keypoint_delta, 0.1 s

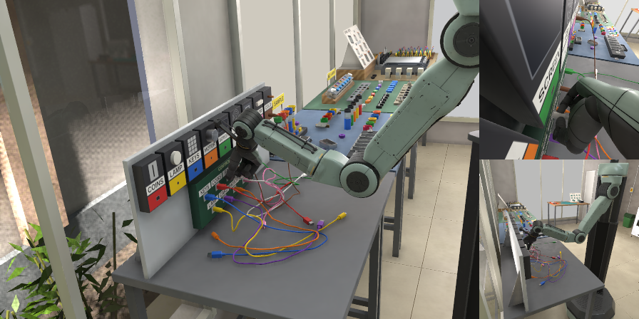R -73 593 1339, -51 86 3, 50 26 83, 0, tips 19 43 127, 24 68 131, 8 55 76, -14 52 67. Base. Camera 1550, -3 36 93, 100 8 0

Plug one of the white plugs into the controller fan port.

R493500502500500499499500499t506517492i504481489m500500500r500500500 B500500500
